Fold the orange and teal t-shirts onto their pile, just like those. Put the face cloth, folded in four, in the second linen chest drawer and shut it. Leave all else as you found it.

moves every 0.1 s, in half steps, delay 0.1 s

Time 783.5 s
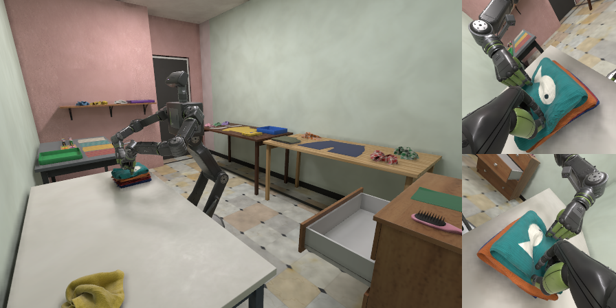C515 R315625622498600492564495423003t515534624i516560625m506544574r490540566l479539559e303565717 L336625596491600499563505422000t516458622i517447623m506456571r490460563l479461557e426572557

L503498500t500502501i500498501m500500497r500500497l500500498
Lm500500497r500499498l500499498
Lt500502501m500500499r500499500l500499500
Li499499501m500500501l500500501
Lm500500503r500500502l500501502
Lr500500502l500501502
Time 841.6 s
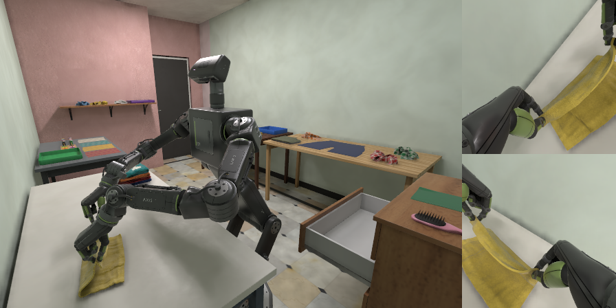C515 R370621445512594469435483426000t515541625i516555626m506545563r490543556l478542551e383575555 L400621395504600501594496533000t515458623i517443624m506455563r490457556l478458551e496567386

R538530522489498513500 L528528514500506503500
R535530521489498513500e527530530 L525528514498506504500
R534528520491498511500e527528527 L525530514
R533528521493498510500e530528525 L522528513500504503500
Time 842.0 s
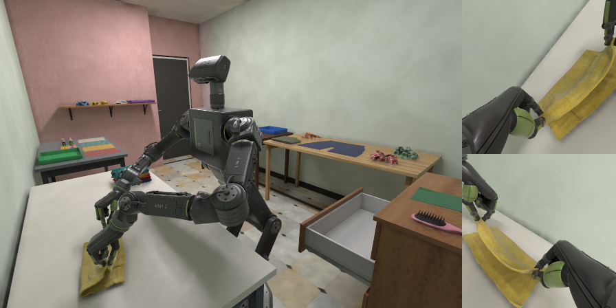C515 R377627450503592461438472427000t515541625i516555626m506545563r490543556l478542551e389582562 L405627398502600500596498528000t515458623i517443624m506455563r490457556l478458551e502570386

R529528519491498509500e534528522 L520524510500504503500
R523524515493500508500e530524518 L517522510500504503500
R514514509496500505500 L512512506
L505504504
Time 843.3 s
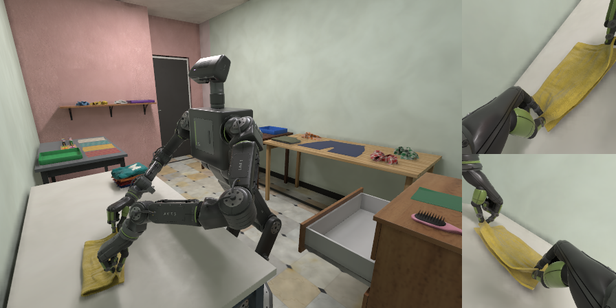C515 R383635453494588452443458429000t515542625i516555626m506545563r490543556l478542551e400591570 L409635400500600500597500524000t515458623i517443624m506455563r490457556l478458551e507573387

R504516505489496513500 L503518500500504500500
R504514505491496511500 L503516500500504500500
R504510505493496510500 L502512499500504500500
R502506503
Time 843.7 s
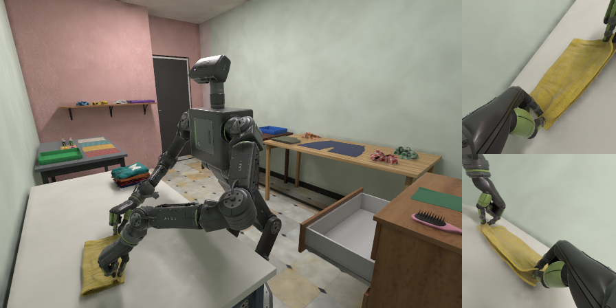C515 R383638454488583445450447431000t515542625i516555626m506545563r490543556l478542551e408596572 L410639399500600500598500521000t515458623i516443624m506455563r490457556l478458551e507574388

L501500502
R501498502498500501500
hold
hold
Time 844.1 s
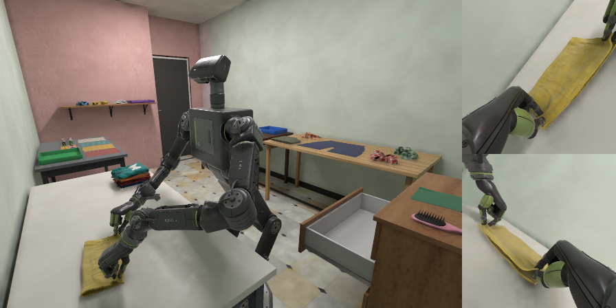C515 R383639454486582444452445432000t515542625i516555626m506545563r490543556l478542551e411598572 L410640399500600500598500520000t515458623i516443624m506455563r490457556l478458551e507575388

Ri508461477 L501496502
Rt503528485i506469484m500500502r500499502l500499501 L503494500t503478489i504524488m500500502r500501502l500501501
R501496504t501506495i502491495m500499504r500499503l501499503 L503494500t501498498i501506497m500501507r500502506l501502505
Rt500491499i499507499m500500508r500498508l501498507 L504494502t500512502i499493501
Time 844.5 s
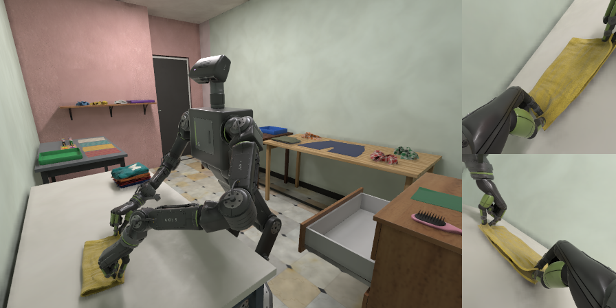C515 R383639454486581444452445432000t515541625i516554626m506545564r490542557l478541552e411598572 L410640399500600500598500520000t515459623i517443624m506456564r490458557l478459552e507575388

Rt500489500i499510499m500499505r500499505l500499504 Lt500515502i498490501m500500508l501501506
Rt500489501i498510500m500500503 Lt500515502i498489502m500500505r500500502
Rt500494500i499506500m500500502r500500502l500500502 Lt500506501i499495501r500500502l500501502
Rt500499500i500501500m500500502 Lt500501500i500499500m500500502r500500502l500500502
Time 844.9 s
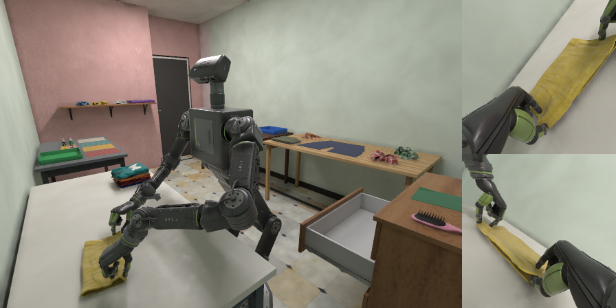C515 R383639455486581444452445432009t515530624i515564625m506544570r490541563l478540556e411598573 L410640400500600500598500520014t515474625i515433626m507456573r490459563l479461558e507574388

Rt500501500m500500502r500500502 Lt500498500i500501500r500500502l500500501
Rm500500502r500500502l501500501 Lr500500502
Rl501500501
hold
R502498503m500499501 Lr500500501
R505496511 L501492502
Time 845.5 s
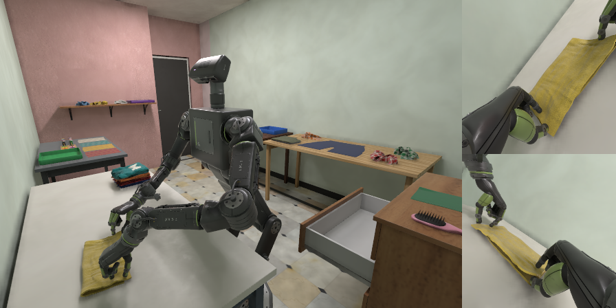C515 R383639455486581444452445432009t515530624i516564625m506544573r490541566l479539559e411598573 L410640399500600500598500520013t515473625i515433626m507456574r490459565l479461559e507574388

R510494520502502499500 L501486502
R512492526 L503480500
R512490526 L504478499
R509486519504496499500 L506474501
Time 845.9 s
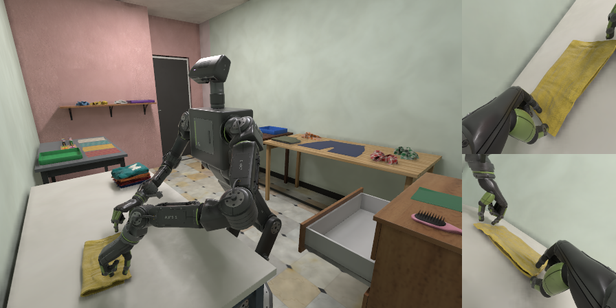C515 R385638459486582444451445432009t515530624i516564625m506543574r490541566l479539559e412597576 L410637399500600500598500520013t515473625i515433626m507456574r490459566l479461559e507574387

R506480508510494497500 L508468501
R500470500519492496500 L513464498e512478486
R498462497528488494500 L520460497498502501500e517474485
R498454497531486492500 L532458496
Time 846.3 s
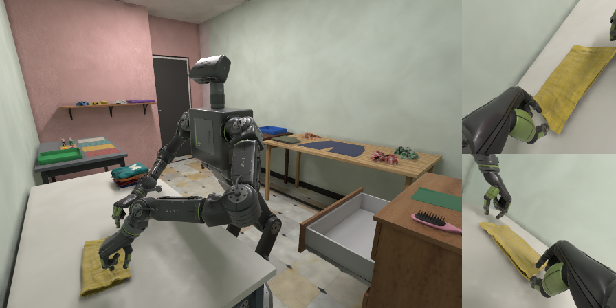C515 R385633460490587452454454424008t515530624i516564625m506543574r490541566l479539559e403590578 L412630399500600500598500520013t515473625i515433626m507456574r490459566l479461559e509570385

R498448497531486492500e416410467 L536454496500500500500
R498444494530486493500 L541454495
R497440492527486493500 L542456494
R497444492522488493500 L540460493
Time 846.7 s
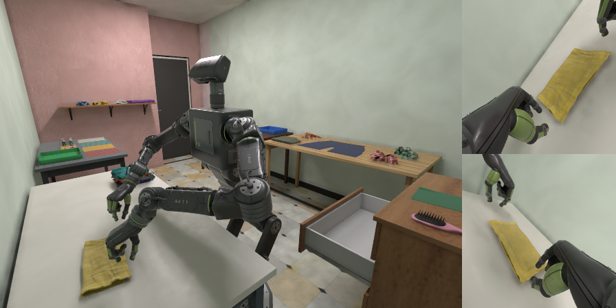C515 R385623460499596473461475412008t515530624i516564625m506543574r490541566l479539559e386572571 L420621398500600499598500520013t515473625i515433626m507456574r490459566l479461559e517565382

R497450492520490493500 L534464495
R499470496 L520478500
L508492501
R501498502500500500500
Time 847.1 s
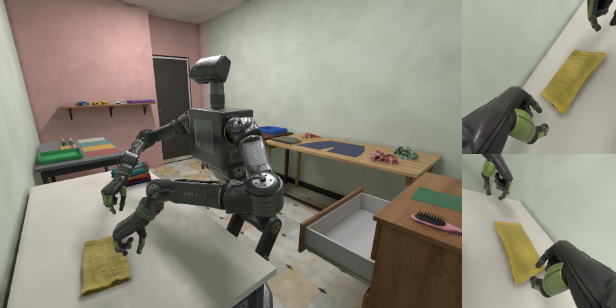C515 R384615459503599484465486407008t515530624i516564625m506543574r490541566l479539559e379562566 L426615397500600500598501520013t515473625i515433626m507456574r490459566l479461559e523560381

hold
R501496502 L498498504500502500500t500505500i500495500
R500494507 L487500509500508500500t500513500i500488500
R499494513501502502500 L476500518500516500500
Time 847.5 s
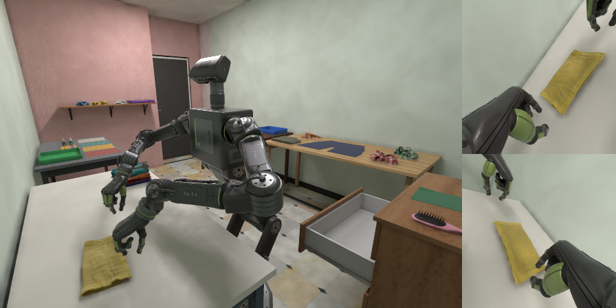C515 R384615459503599484466486407008t515530624i516564625m506543574r490541566l479539559e379562566 L425615397500600500598500519017t515475625i515430626m507456575r490459566l479461559e523560381

R499492518 L468500524500522500500
R498492521498502501500 L463502524500524500500
R498490521498504501500 L462502526500526500500
R499490523501504502500 L461502528500528500500
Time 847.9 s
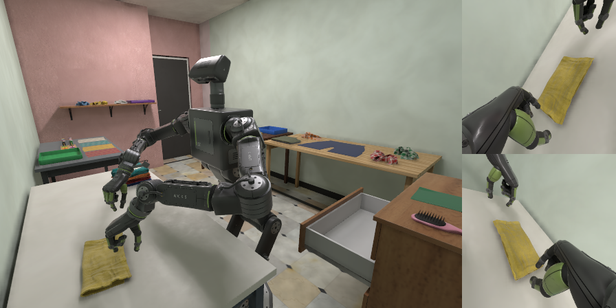C515 R383614463502599484464486408008t515530624i516564625m506543574r490541566l479539559e380561569 L418616402500600500600500502031t515485625i515421626m507456575r490459566l479461559e517562381

R498490524501504502500 L461504528500530500500
R496490525 L461508528500532500500
R497490527500502503500 L461508528498534501500
R497490527500504503500 L460508527500536500500
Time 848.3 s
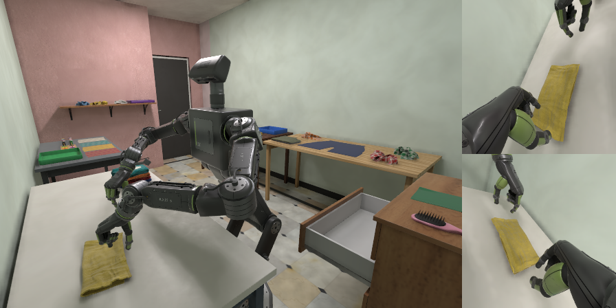C515 R382612468501599484462486409008t515530624i516564625m506543574r490541566l479539559e381559573 L409618407500600500598500479032t515486625i515421626m507456575r490459566l479461559e507563382

R497490527500504503500 L462510526500536500500
R497488527500504503500 L464512526500536500500
R498488528501504502500 L466512525500536500500
R497488530501504502500 L469512522500538500500
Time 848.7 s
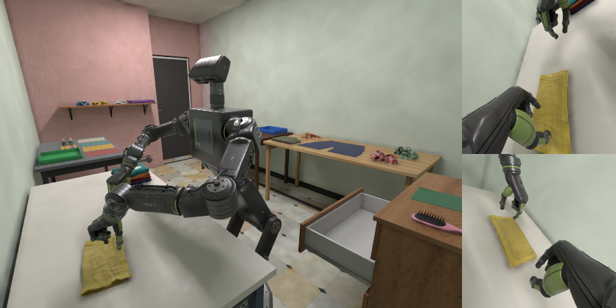C515 R381610474498599484459485410008t515530624i516564625m506543574r490541566l479539559e383557579 L400620413500600500589500454032t515486625i515421626m507456575r490459566l479461559e496564385

R497488530500504503500 L473514520500538500500
R498488528500504503500 L476514518500536500500e451504524
R498488528 L477514517498530501500
R497488527501504502500 L481516514498522501500
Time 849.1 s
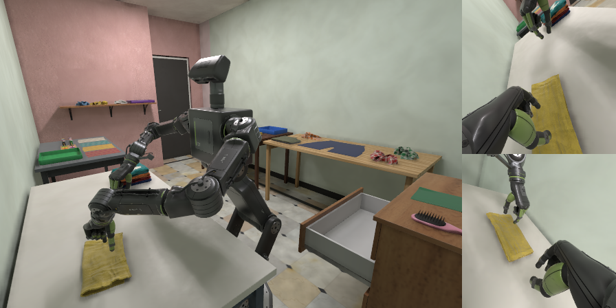C515 R380608480496599484457484411008t515530624i516564625m506543574r490541566l479539559e385554585 L394624417501600500573500432032t515486625i515421626m507456575r490459566l479461559e485566390

R497488527500504503500 L484518512500516500500
R499488526500504503500 L485520511501512502500
R499488526501504502500 L487520509501512502500
R499488526501504502500 L489522508500512500500
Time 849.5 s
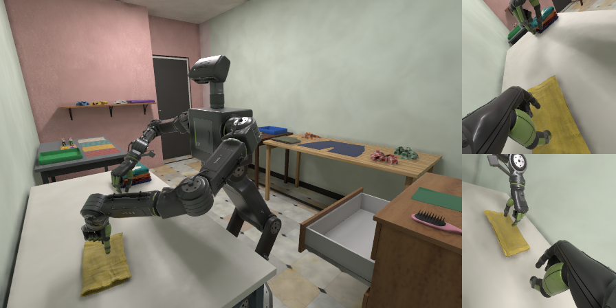C515 R379606486494599484455484412008t515530624i516564625m506543574r490541566l479539559e388550590 L390628420500600500565500424032t515486625i515421626m507456575r490459566l479461559e478568395

R499490523 L489520508500510500500
R500490520500502503500 L492520506498510501500
R500492520 L495520504498510501500
R500492520501504502500 L496518505500508500500
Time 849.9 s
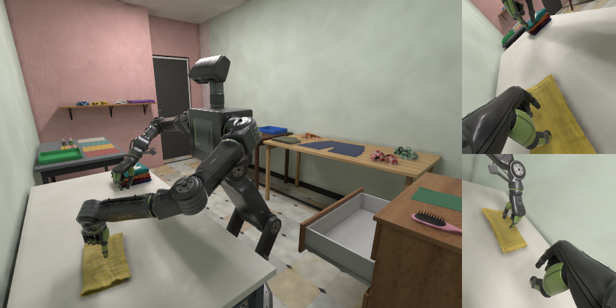C515 R378604491493599485453483413008t515530624i516564625m506543574r490541566l479539559e391547595 L387633421500600500558500419032t515486625i515421626m507456575r490459566l479461559e473570399

R500492517 L498516504500508500500
R501492514 L500514503500508500500
L500508500
R501496502498500501500
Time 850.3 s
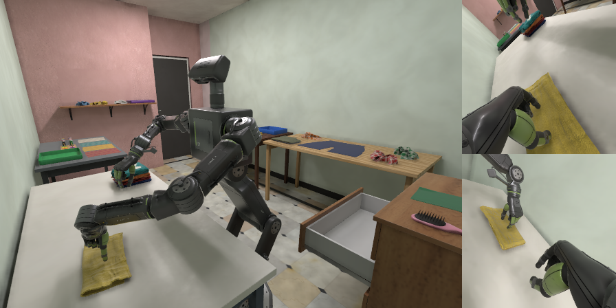C515 R377603494492599485452483414008t515530624i516564625m506543574r490541566l479539559e393544598 L386637422500600500553500415032t515486625i515421626m507456575r490459566l479461559e469571403

hold
R503498500 L504498499
hold
L503500500
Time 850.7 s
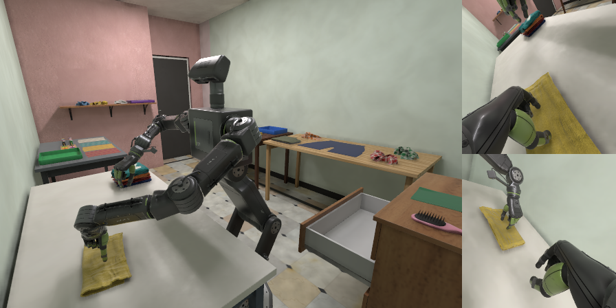C515 R377602494492598485452482414008t515530624i516564625m506543574r490541566l479539559e394544598 L386637422500600500553500415032t515486625i515421626m507456575r490459566l479461559e469571404

L502508499
L503518498
L505524496
L503522498
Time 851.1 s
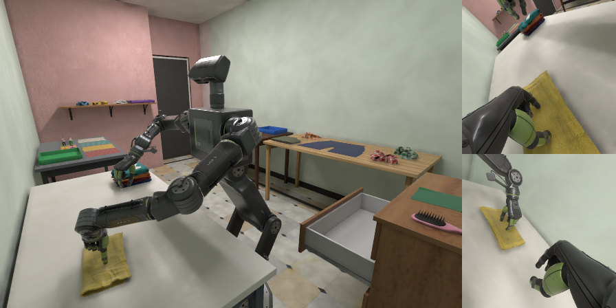C515 R377603495492598485452482414008t515530624i516564625m506543574r490541566l479539559e394544599 L386640422500600500553500416032t515486625i515421626m507456575r490459566l479461559e468572405

L503514498
L503510498
Li500499500
L503506498
